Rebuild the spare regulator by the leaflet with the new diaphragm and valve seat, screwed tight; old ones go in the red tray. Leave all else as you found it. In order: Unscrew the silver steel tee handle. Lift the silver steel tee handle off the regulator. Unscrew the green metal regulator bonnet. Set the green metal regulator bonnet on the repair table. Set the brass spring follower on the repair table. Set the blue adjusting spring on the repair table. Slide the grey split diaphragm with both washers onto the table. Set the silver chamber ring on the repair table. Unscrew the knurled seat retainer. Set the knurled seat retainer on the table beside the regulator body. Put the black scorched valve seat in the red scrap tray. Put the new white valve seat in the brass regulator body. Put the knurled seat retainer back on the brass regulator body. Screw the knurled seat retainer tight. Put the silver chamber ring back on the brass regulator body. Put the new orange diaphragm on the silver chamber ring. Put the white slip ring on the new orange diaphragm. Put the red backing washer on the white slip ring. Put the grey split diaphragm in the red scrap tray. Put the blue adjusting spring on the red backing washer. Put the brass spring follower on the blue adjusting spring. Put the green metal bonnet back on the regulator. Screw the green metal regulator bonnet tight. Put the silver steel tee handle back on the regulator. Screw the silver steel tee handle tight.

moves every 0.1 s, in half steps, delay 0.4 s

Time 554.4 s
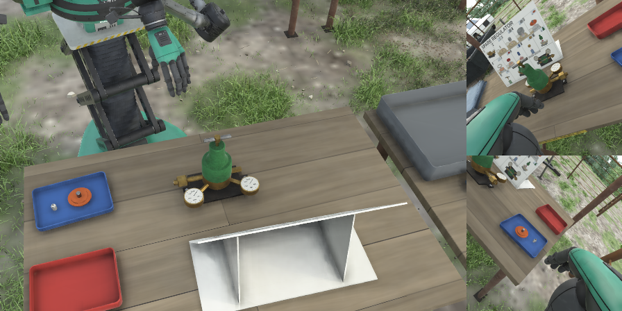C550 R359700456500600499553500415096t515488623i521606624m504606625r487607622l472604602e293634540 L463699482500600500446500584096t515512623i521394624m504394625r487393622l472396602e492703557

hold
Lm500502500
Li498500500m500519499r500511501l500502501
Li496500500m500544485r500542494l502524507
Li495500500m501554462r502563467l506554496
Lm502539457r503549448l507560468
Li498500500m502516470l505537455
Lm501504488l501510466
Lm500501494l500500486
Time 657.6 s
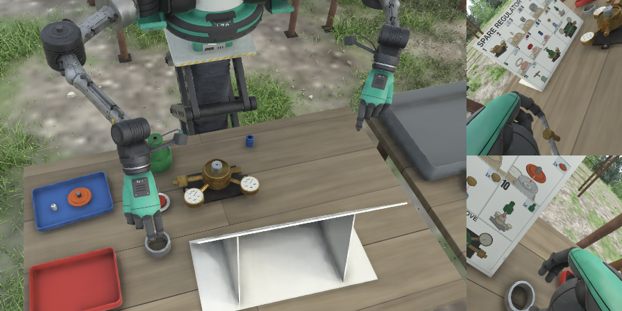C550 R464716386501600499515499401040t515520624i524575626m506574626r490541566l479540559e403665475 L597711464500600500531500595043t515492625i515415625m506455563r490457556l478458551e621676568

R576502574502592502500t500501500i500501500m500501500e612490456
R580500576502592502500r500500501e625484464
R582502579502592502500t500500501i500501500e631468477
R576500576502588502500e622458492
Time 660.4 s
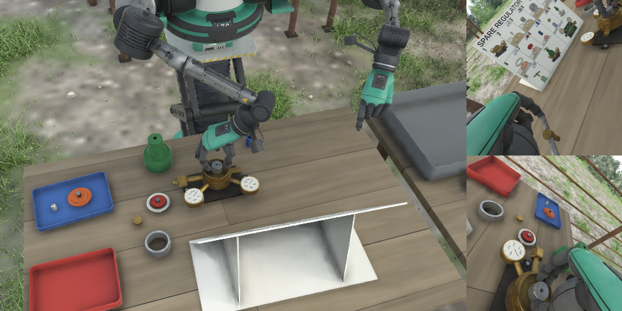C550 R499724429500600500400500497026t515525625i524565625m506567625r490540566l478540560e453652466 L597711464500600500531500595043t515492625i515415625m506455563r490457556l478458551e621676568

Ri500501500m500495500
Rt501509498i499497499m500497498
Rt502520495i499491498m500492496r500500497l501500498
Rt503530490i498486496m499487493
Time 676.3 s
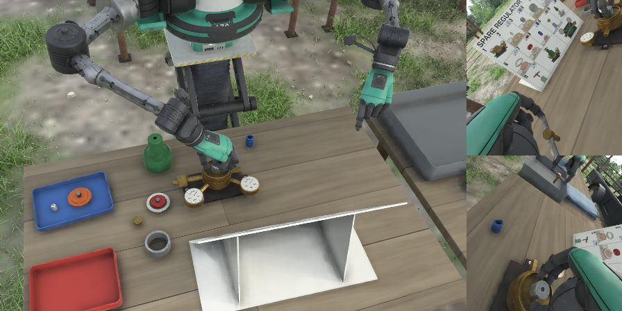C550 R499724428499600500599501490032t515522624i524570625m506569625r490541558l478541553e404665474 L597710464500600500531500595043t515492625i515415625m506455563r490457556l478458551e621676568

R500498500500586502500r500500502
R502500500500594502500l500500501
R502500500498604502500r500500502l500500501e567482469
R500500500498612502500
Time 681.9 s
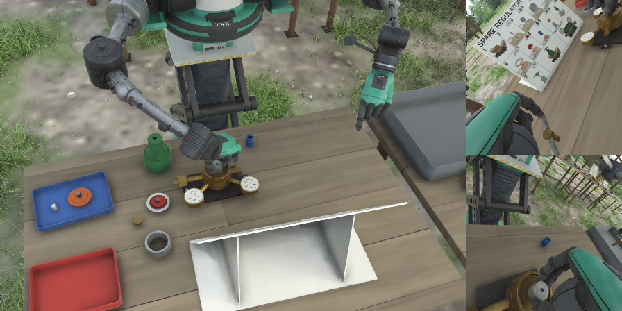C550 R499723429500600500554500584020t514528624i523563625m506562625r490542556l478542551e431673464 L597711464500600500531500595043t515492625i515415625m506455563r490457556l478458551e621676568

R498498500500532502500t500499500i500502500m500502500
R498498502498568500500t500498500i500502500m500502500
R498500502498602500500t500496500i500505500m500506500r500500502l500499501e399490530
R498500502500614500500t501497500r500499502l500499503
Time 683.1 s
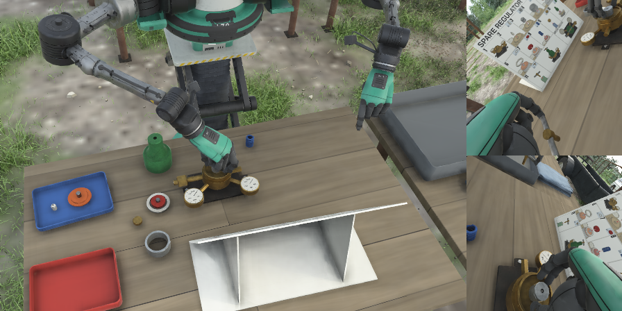C550 R499723429499600500592501460032t515523624i524570625m506570625r491540562l478540556e403663475 L597711464500600500531500595043t515492625i515415625m506455563r490457556l478458551e621676568

R500500500498600502500r500500502e554482474
R500500498500608500500
R500500498500616502500r500500501l501499501e596486463
R500500500500620502500
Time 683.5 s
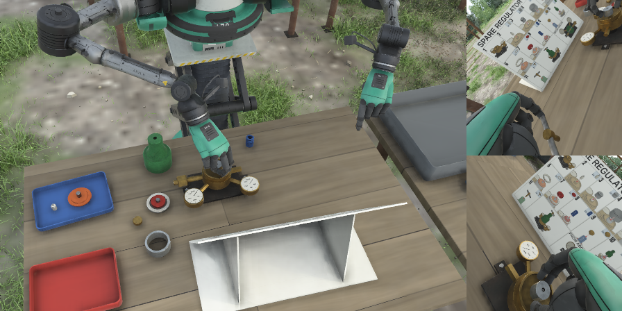C550 R499723429500600501551501414032t515523624i524570625m506570625r490540565l478540558e406658474 L597710464500600500531500595043t515492625i515415625m506455563r490457556l478458551e621676568

R500498502499620504500e607500473
R500500502501618504500
R499500504501618504500e606494491
R499502504502620502500e603476503
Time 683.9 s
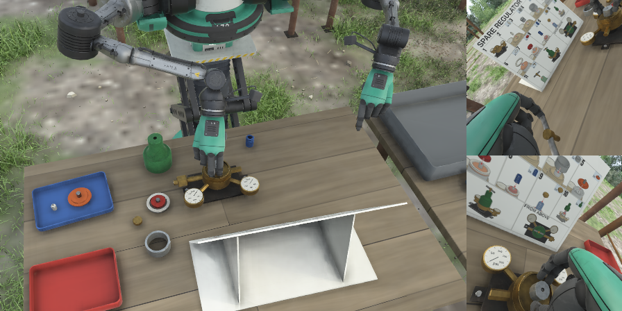C550 R499723429502600500470501404032t515523624i524570625m506570625r490540566l479539559e423655467 L597710464500600500531500595043t515492625i515415625m506455563r490457556l478458551e621677568

R500498502502616502500e593470512
R502496502502580502500
Re530496504
R500500502502506500500
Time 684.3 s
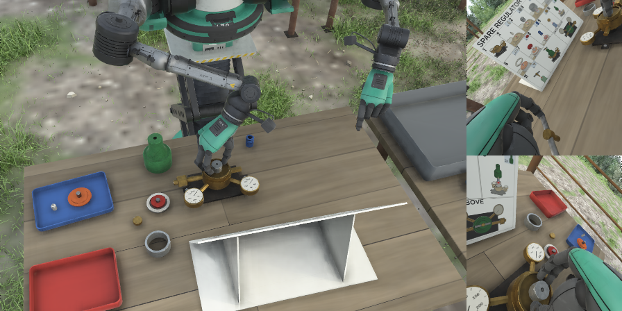C550 R499724429501600499407501462032t515523624i524570625m506570625r490540566l479539559e445654465 L597711464500600500531500595043t515492625i515415625m506455563r490457556l478458551e621677568

R498498502
Rt500501500i500498500m500498500
Rt500505500i500495500m500495500
Ri500495500
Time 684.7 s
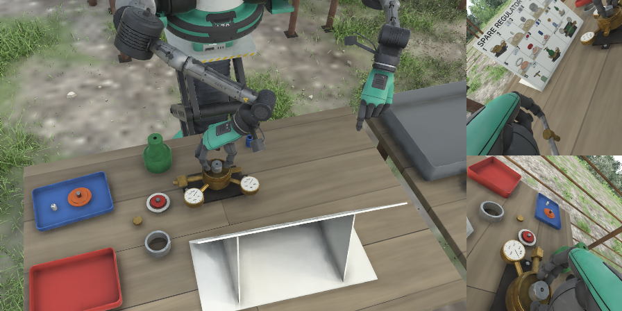C550 R499723429500600500400500497032t515523624i524570625m506570625r490540566l479539559e453652466 L597710464500600500531500595043t515492625i515415625m506455563r490457556l478458551e621676568

Rt500504500i500495500m500495500
Rt500499500i500495500m500495500
Ri500499500m500495500
Rt500503499i499498499m500499499
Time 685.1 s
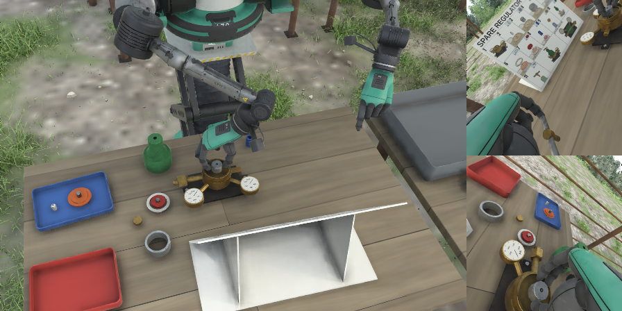C550 R499723429500600500400500497025t515526624i524566626m506566625r490540566l479539559e453652466 L597711464500600500531500595043t515492625i515415625m506455563r490457556l478458551e621676568

Rt501511498i499495499m500498499r500500499l500500499
Rt501515497i499493498m500496498r500500497l500500497
Rt501513497l501500497
R500500500500498500500t501513497i499492498m500494498r500500497
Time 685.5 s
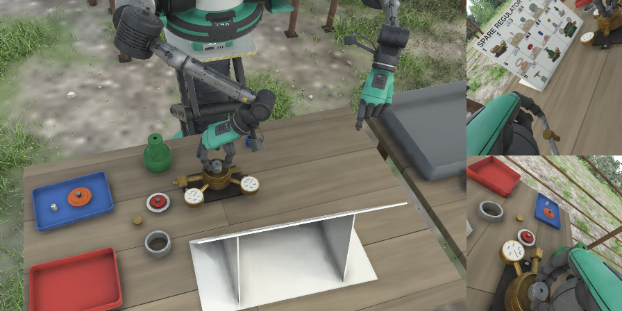C550 R499723429500600500400500497023t515526624i524564626m506563625r490540566l479539559e453652466 L597710464500600500531500595043t515492625i515415625m506455563r490457556l478458551e621676568

R500500500500464500500r500500497l501501498
R500500500500420500500l500500498
R500500500500396498500t502515496i499490497m500493497r500500497l500500498e440460508
R500500500500390498500t502517496m500492497l500500498
R500500500500390500500t502517495i498489497r500501497l500501498
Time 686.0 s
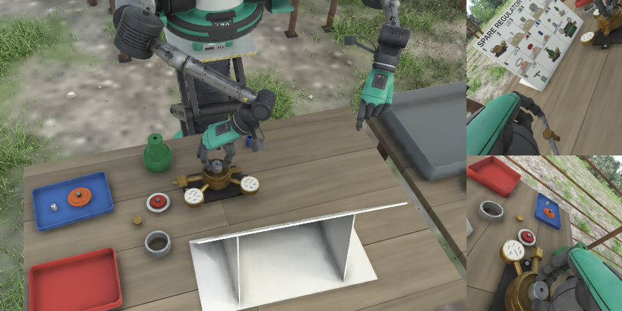C550 R499723429500600500400500493020t515528624i524564626m506563625r490540563l479539556e452651466 L597710464500600500531500595043t515492625i515415625m506455563r490457556l478458551e621676568

R502500500500392500500l500501498e413486514
R502500500500392500500r500501498
R502500500500390498500e406504523
R504500503500390498500r500501499l500501499
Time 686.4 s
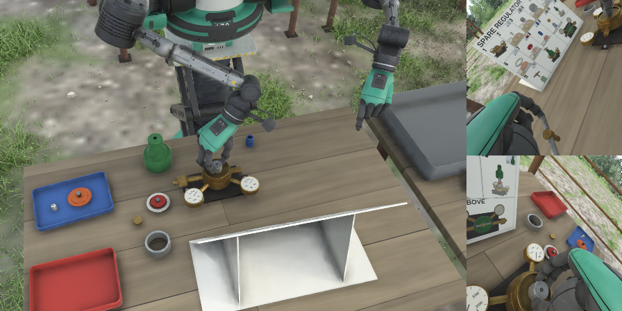C550 R499723429500600500433500426020t515528624i525564626m506563625r490540559l479540553e437644468 L597710464500600500531500595043t515492625i515415625m506455563r490457556l478458551e621676568

R504500503500392498500e408540523
R502500502500402498500
R501500504502414498500m499491496r499501499
R501500504502422500500
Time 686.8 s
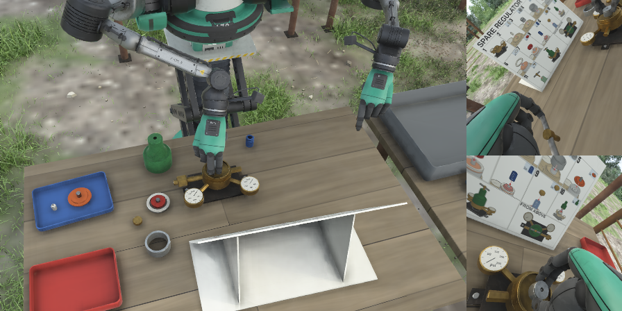C550 R499723429500600500508500400020t515529624i524564626m506563625r490541557l478541552e417645473 L597710464500600500531500595043t515492625i515415625m506455563r490457556l478458551e621677568

R502500502502426498500
R502498502502428498500e489544494 Le500498500
R502498502500426498500e498566488
R502498502500418498500e511578481
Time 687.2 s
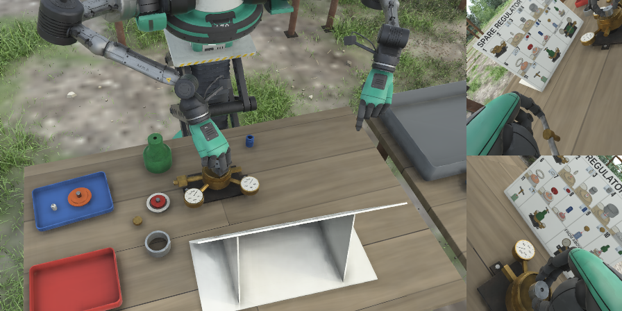C550 R499723429499600500571500429020t514529624i524564626m506563625r490542556l478542551e406651476 L597710464500600500531500595043t515492625i515415625m506455563r490457556l478458551e621677568

R502498502502410500500e530574476
R502500502502402500500
R500500502500394500500
R500498502500390498500e594512465
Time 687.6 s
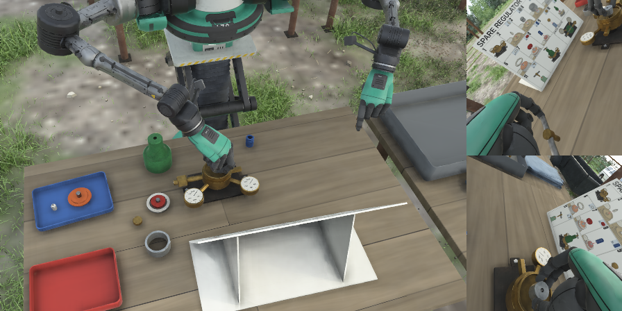C550 R499723428500600499597500477020t515528624i524563626m505562625r490542556l478542551e405664474 L597710464500600500531500595043t515492625i515415625m506455563r490457556l478458551e621676568

R500498500500390500500
R500498500500418500500
R500498502500462500500
Rt500517495m501494498r500501500
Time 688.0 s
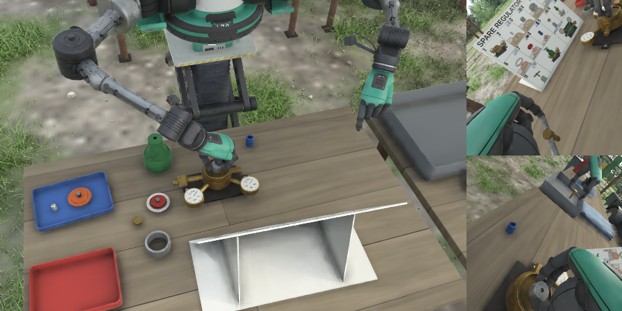C550 R499723429500600500587500549020t515528624i524563626m505562625r490542556l478542551e420672467 L597711464500600500531500595043t515492625i515415625m506455563r490457556l478458551e621676568

hold
Ri498491497
R500498500500502502500t500508498i499495498m500497498
R498498502500504502500t501500500i501500500m499500500r500499500
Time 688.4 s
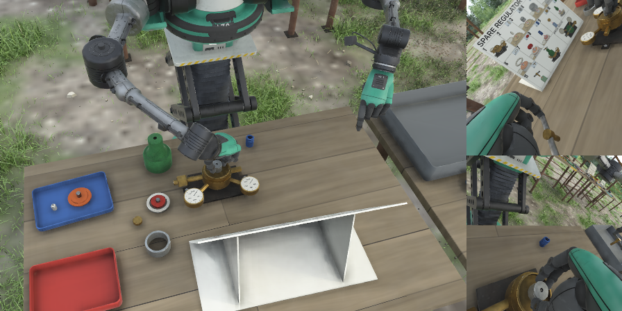C550 R499723429501600501555499584019t516528624i524563626m505561625r490542556l478542551e431673464 L597711464500600500531500595043t515492625i515415625m506455563r490457556l478458551e621676568

R498498502500512500500t500499500i500501500m499501500
R498498502500520500500t501499500i500502500m500501500
R498500502498548500500t501498500i499502500m500502500e448494509
R498500500498588502500t501497500i500503500m500503500
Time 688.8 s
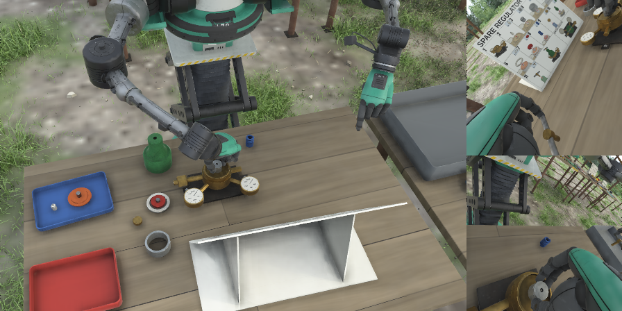C550 R499723429500600500555500583021t516527624i524564626m506562625r490543556l478542551e431672464 L597711464500600500531500595043t515492625i515415625m506455563r490457556l478458551e621676568

R498500502500610500500t500496500i500506500m500506500r500498502l500499501
R498496502500614498500t499498500i500504500r500499506l501498505e405478541
R500498502498608498500t499500500l500499504e426464538
R502498502498594498500r500500503l500499503
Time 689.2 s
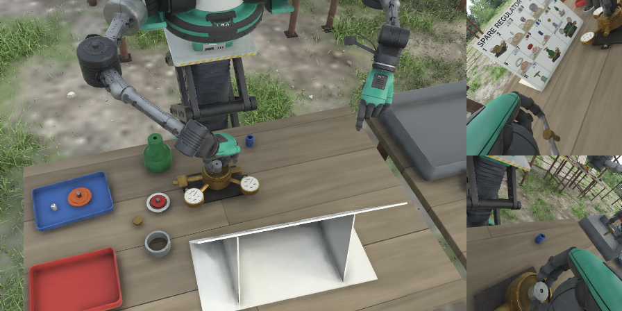C550 R499723429499600500576501565026t516524625i524566626m506565625r490542556l478542551e420672467 L597711464500600500531500595043t515492625i515415625m506455563r490457556l478458551e621677568

R502500502498586498500m501501500r500500502l500500502e469464522
R500498500498582498500t500501500r500500502
R500498502500580498500r500500502l501500502e499464506
R500500502500582500500r500500502
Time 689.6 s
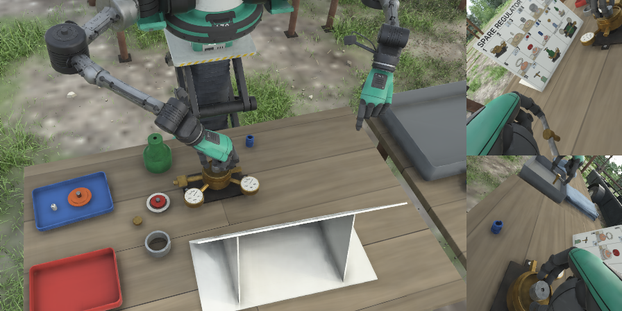C550 R499723429499600500599501490033t515522625i524571626m506570625r490541562l478540555e404666474 L597710464500600500531500595043t515492625i515415625m506455563r490457556l478458551e621676568

R500498500500588502500r500500502l500500502
R502500500500598502500r500500502
R502498498498606502500l500500501e565480469
R500498498498612502500
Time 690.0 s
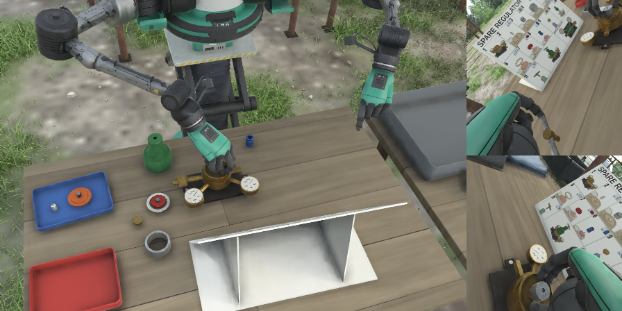C550 R499723429500600501576500435032t515523625i524571626m507571625r490540564l478540557e403659475 L597710464500600500531500595043t515492625i515415625m506455563r490457556l478458551e621676568

R500498500500618502500e598488466
R500500502500620502500
R500500502499620504500e606506477
R500502502502618502500e607504485
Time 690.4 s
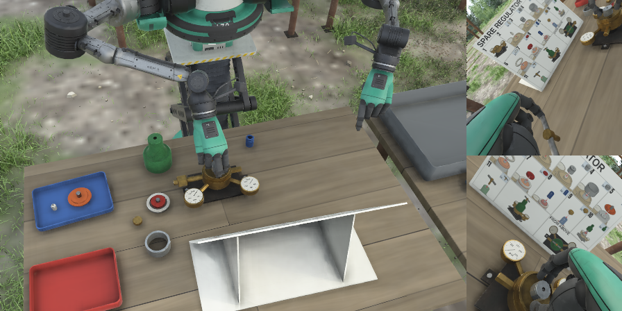C550 R499723429501600500512500401032t515523625i524571626m507571625r490540566l478540559e416656469 L597711464500600500531500595043t515492625i515415625m506455563r490457556l478458551e621676568

R500500502504618503500e605478499
R499500504504620503500e604468509
R502494502500598502500e575480511
R502496502500550502500
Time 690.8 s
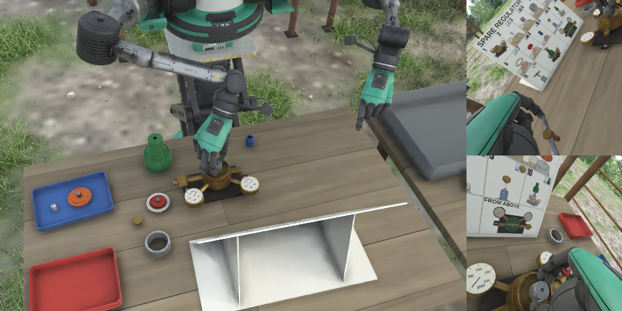C550 R499723429501600499431500428032t515523625i524571626m507571625r490540566l478540559e437656465 L597710464500600500531500595043t515492625i515415625m506455563r490457556l478458551e621676568

R498500502502514500500
hold
hold
hold
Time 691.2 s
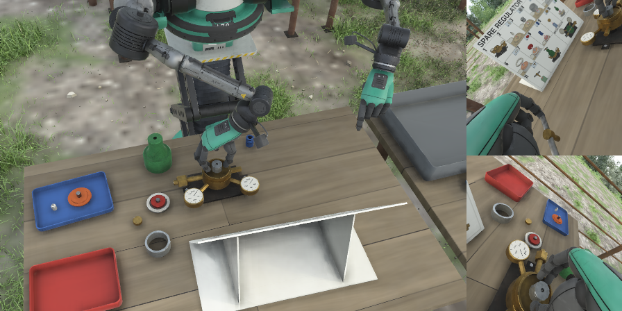C550 R499723429500600499400500495032t515523625i524571626m507571625r490540566l478540559e453653466 L597711464500600500531500595043t515492625i515415625m506455563r490457556l478458551e621676568

Rt500503500i500496500m500497500
Rt500506500i500493500m500494500
Ri500493500
Rt499500500i500493500m500494500
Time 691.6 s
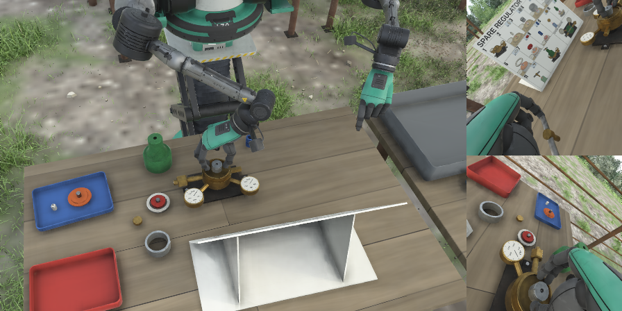C550 R499723429500600500400500497032t515523625i524571626m507571625r490540566l478540559e452653466 L597710464500600500531500595043t515492625i515415625m506455563r490457556l478458551e621676568

Ri500497500m500494500
Ri500498499m500494500
Rt500506499i499495499m500499499
Rt501514497i499492498m499497498r500500498l501500499
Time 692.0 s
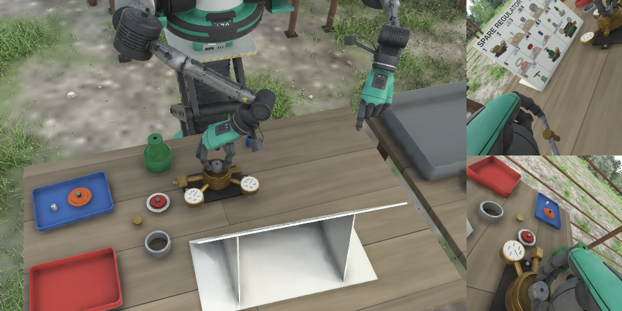C550 R499723429500600500400500497023t515526625i524565626m507565626r490540566l478540559e452653466 L597711464500600500531500595043t515492625i515415625m506455563r490457556l478458551e621676568

Rt502518495i498490497m499494496r500500497l501500497
Rt501514496i498491497m499495497r500500497
R500500502500496500500r500500497l501500498
R500498500500460500500m500495498r500500497l500500498
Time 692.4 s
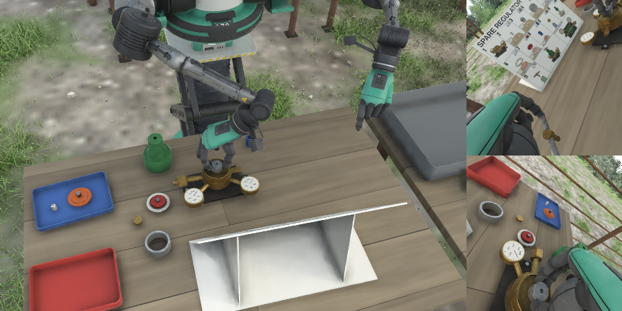C550 R499723429500600500400500497021t515526625i524563626m506563626r490540566l479540559e452653466 L597710464500600500531500595043t515492625i515415625m506455563r490457556l478458551e621676568

R500498500500418500500t501514496i499490497r500500497l500500498e459466504
R500498502500396500500t501515496m500494498r500500497l500500498
R500498502500392500500t501517496i498489497r500501497l500501498e428466510
R500498500500392500500t501518495i498488496m500492497l500501498
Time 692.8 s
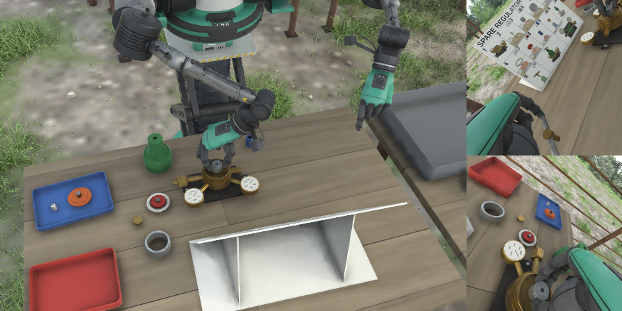C550 R499723429500600500401500485020t515527624i524563626m506562625r490540562l479540556e451652466 L597711464500600500531500595043t515492625i515415625m506455563r490457556l478458551e621676568

R502498502500392500500r500501498l500501498e411482515
R502498502500392498500i498488496r500501498
R502498502500392498500t502517495l500501499e402500524
R501500504500392498500
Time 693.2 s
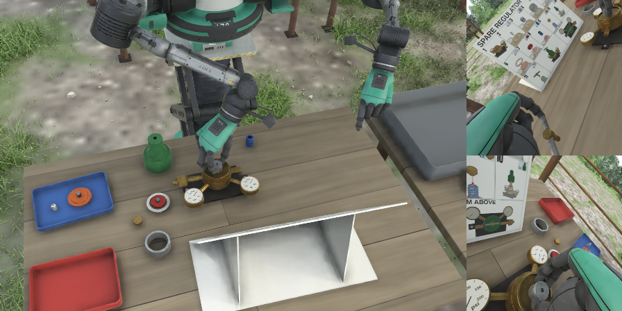C550 R499723429500600500441500419019t515528624i524563626m506562625r490541558l478541553e436645468 L597711464500600500531500595043t515492625i515415625m506455563r490457556l478458551e621676568

R501500504502392498500r499501499e407536525
R501498504502402498500
R499500504500414498500
R499500504500420498500
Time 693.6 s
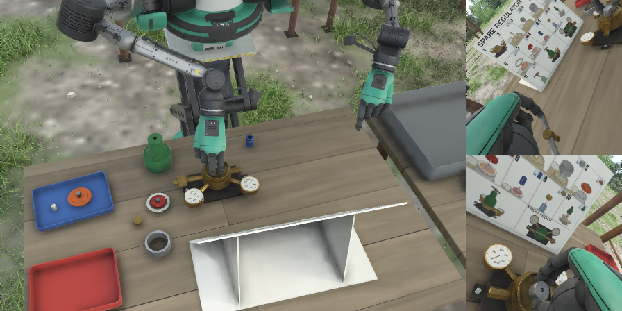C550 R499723429500600500518500402019t514528624i525562626m506563625r490542557l478542551e417645472 L597711464500600500531500595043t515492625i515415625m506455563r490457556l478458551e621676568

R501498504500422498500
R502498502502424498500e486556496
R502498502502424498500t504517495e498578486
R500500500502416498500e513582482
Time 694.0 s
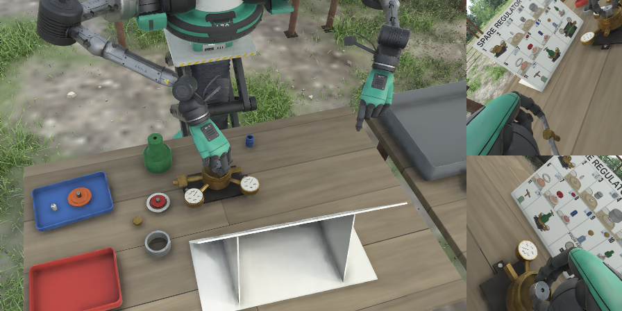C550 R499723429499600499576500435019t514528624i525562626m506563625r490542556l478542551e405651476 L597711464500600500531500595043t515492625i515415625m506455563r490457556l478458551e621676568

R500500500502408498500
R500500500500400500500
R500500502500394500500
R500500500500392500500
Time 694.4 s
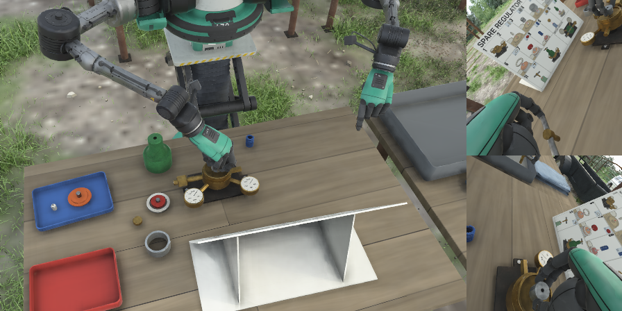C550 R499723429499600500599501488019t514528624i525562626m506563625r490542556l478542551e405665473 L597711464500600500531500595043t515492625i515415625m506455563r490457556l478458551e621676568

R500500500500398500500
R500498500500436500500
R500498500500476502500
R498498500500496502500
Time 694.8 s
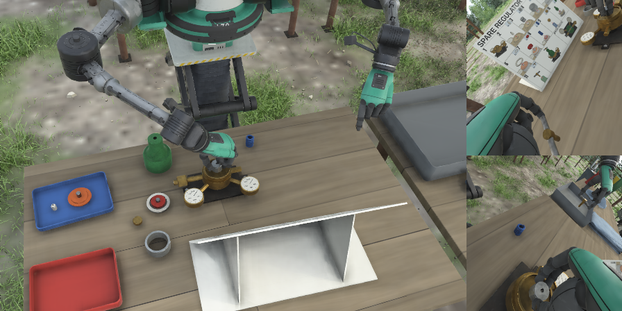C550 R499723429500600500580500561019t514528624i525562626m506562625r490542556l478542551e421672466 L597710464500600500531500595043t515492625i515415625m506455563r490457556l478458551e621676568

hold
R500500500
hold
hold
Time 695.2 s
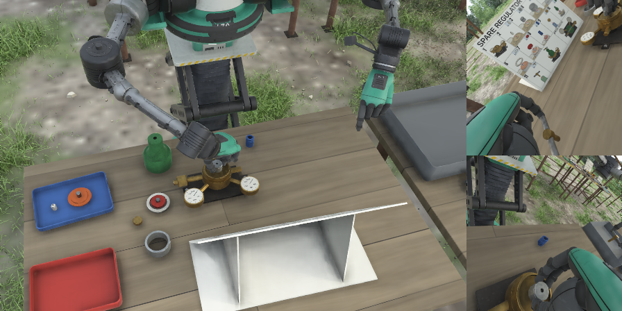C550 R499723429500600500559499581019t515528624i525562626m506562625r490542556l478542551e430673464 L597710464500600500531500595043t515492625i515415625m506455563r490457556l478458551e621676568

R498496500
R498494502
R500490502t504518495i497488496m500493497e498488500
R500490500
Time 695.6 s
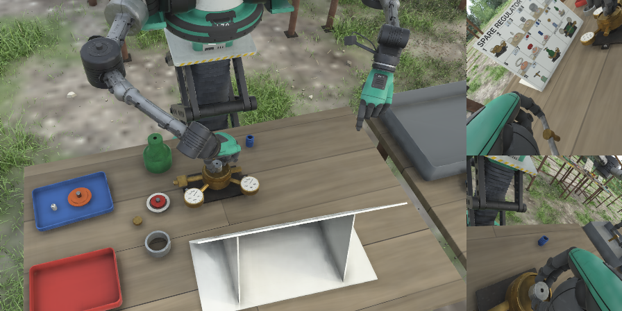C550 R499723429500600500559500581019t515528624i525562626m506562625r490542556l478542551e430673464 L597711464500600500531500595043t515492625i515415625m506455563r490457556l478458551e621676568

R500492500
hold
hold
hold
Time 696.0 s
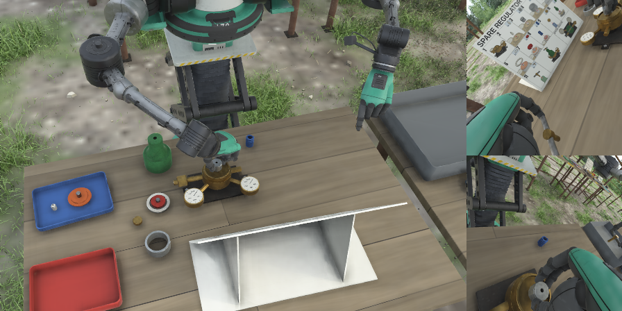C550 R499722429500600500559500581019t516527624i524562626m506562625r490542556l478542551e429671464 L597711464500600500531500595043t515492625i515415625m506455563r490457556l478458551e621676568

R500478500
R502458500500504500500
R514450504500524500500t501518495
R527458510500548500500
R542474514498572500500e452482511
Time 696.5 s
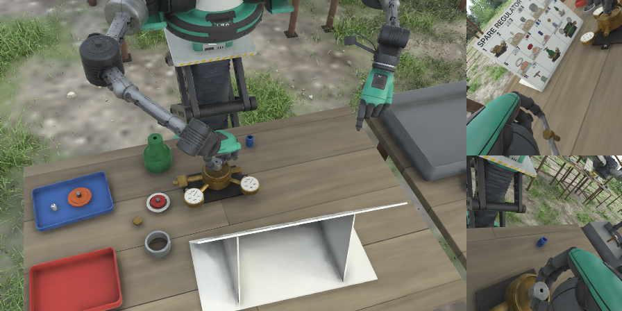C550 R499721429500600500559500581019t516527624i524562626m506561625r490542556l478542551e429671464 L597711464500600500531500595043t515492625i515415625m506455563r490457556l478458551e621676568

R554492518500590500500e447482515
R558498519500598500500e455476516
R558498517498596500500e470466514
R554498518498590498500e488450510
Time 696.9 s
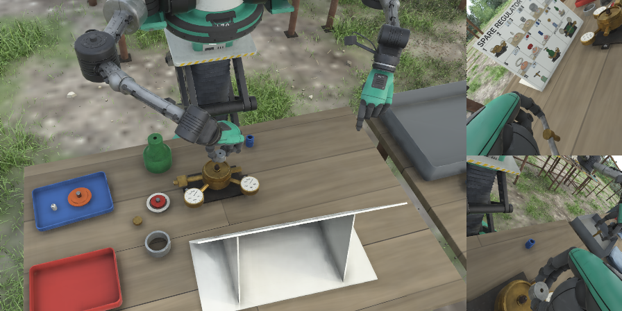C550 R504712430500600500577500564019t516527624i524562626m506562625r490542556l478542551e423667466 L597711464500600500531500595043t515492625i515415625m506455563r490457556l478458551e621676568

R550500517500582498500e503442508
R546498515498578498500e524438503
R544502515498578500500e542440502
R542504514498578500500e551464495
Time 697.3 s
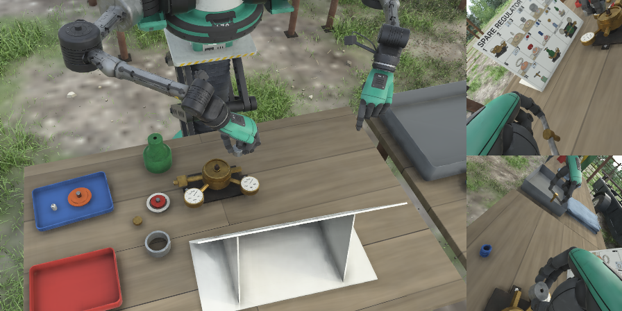C550 R516711433499600500600501499019t516527624i524562626m506562625r490542556l478542551e418660468 L597710464500600500531500595043t515492625i515415625m506455563r490457556l478458551e621676568

R541508512498584500500e563494487
R539514510498594500500
R543536510498580500500
R547560513498554500500
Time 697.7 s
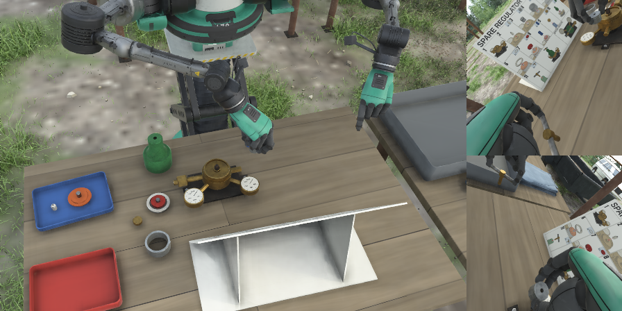C550 R526711436499600501583501444019t516527624i524562626m506562625r490542556l478542551e425649468 L597710464500600500531500595043t515492625i515415625m506455563r490457556l478458551e621676568

R533590511498530502500e574532493
R513604506e546544492
R502592502e523542493
R498568500e513532496
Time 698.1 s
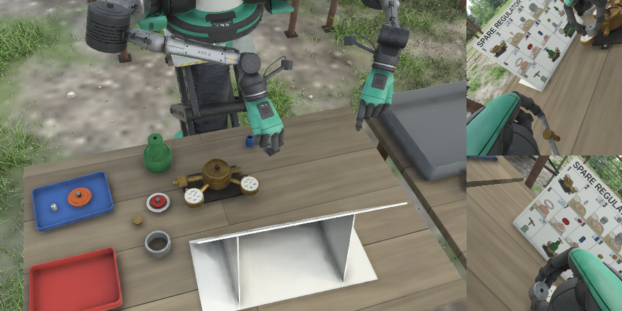C550 R535717439501600501537500407019t516527624i524562626m506562625r490542556l478542551e444651466 L597711464500600500531500595043t515492625i515415625m506455563r490457556l478458551e621676568

R498540500
R500520500t501518495m500494498
R500510502
hold
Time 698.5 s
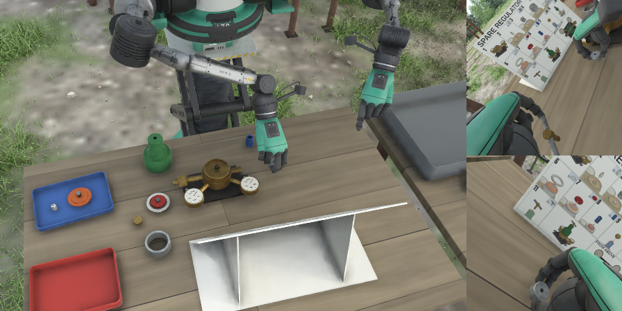C550 R538737440500600500529500404019t516527624i524562626m506562625r490542556l478542551e451659464 L597711464500600500531500595043t515492625i515415625m506455563r490457556l478458551e621676568

hold
Rt501512497i498492498m500496498
Rt500503500i500498500m500499500
Rt500499500i500501500m500501500
